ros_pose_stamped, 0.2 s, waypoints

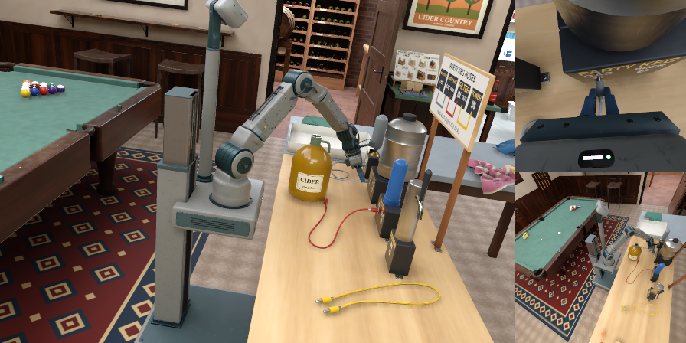R 589 346 59, 48 -4 -88, -7 -100 0, 15. Base. Camera 252 -1494 797, -6 92 -39, 99 12 11
pose: {position: {x: 0.5890, y: 0.3460, z: 0.0591}, orientation: {x: 0.968, y: -0.033, z: 0.247, w: 0.011}}
gripper: {position: 0.0146}
base: {forward: 0.0000, left: 0.0000, turn_left: 0.000}

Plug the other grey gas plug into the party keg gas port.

pose: {position: {x: 0.6087, y: 0.3456, z: 0.0618}, orientation: {x: 0.964, y: -0.034, z: 0.264, w: 0.007}}
gripper: {position: 0.0000}
base: {forward: -0.0002, left: 0.0000, turn_left: 0.001}
